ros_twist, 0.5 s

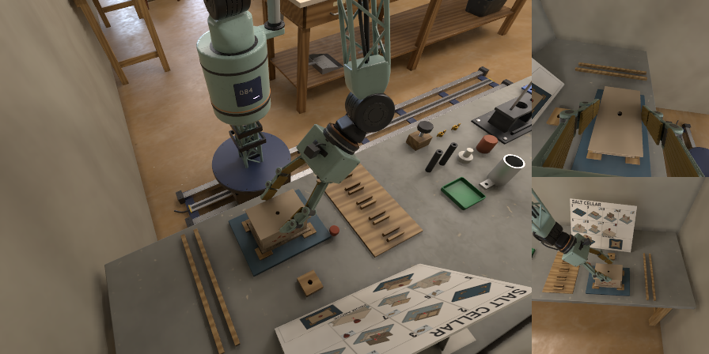R 761 -177 916, 0 -68 -73, -100 0 0, 101. Camera 1120 -336 1575, -57 21 -79, 43 90 -7

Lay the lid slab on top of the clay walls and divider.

twist: {linear: {x: 0.001, y: -0.001, z: -0.017}, angular: {x: 0.00, y: 0.00, z: 0.00}}
gripper: {position: 0.090}
